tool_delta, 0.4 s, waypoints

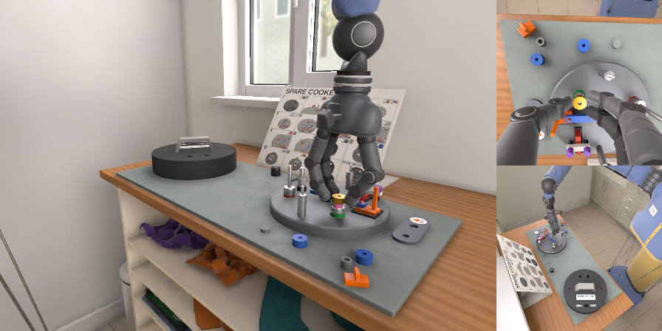R 168 201 528, -2 100 3, -66 -3 75, 23, tips 0 -23 177, 15 22 179, -15 22 178. Base. Camera 278, 0 27 96, 100 1 0

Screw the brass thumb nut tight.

R499500500500503411501t500500500i500500500m500500500 B500500500
